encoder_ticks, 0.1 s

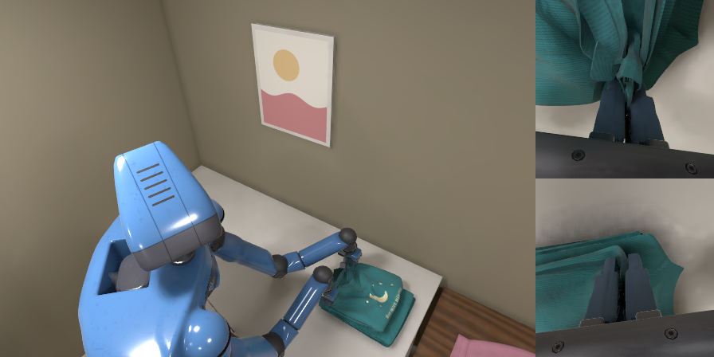R joints -40 30 83 0 -104 -6, 502 141 873, 12 9 -99, -72 69 -2, 10. L joints 8 34 75 -6 -99 37, 659 315 875, 16 12 -98, -72 69 -3, 9. Torso joints 639. Base. Camera 252 -695 2286, 5 77 -64, 99 -13 -8
1589,2384,2993,2044,865,1981,10,2135,2439,2899,1985,922,2471,9,639,0,0,2048

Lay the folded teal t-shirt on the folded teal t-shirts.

1590,2383,2995,2047,866,1981,6,2134,2439,2896,1982,925,2471,5,639,0,0,2048
